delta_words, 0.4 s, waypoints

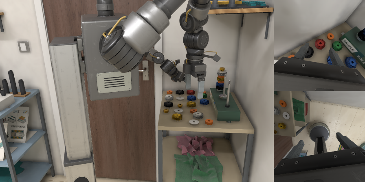R 218 372 975, 0 100 0, 20 0 -98, 110. L 302 568 1662, 60 67 44, 60 0 -80, 69. Base. Camera 670, -1 35 94, 100 4 0

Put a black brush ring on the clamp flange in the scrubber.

R right 0 L left 21 down 24 away 39 ccw 5 B500500500
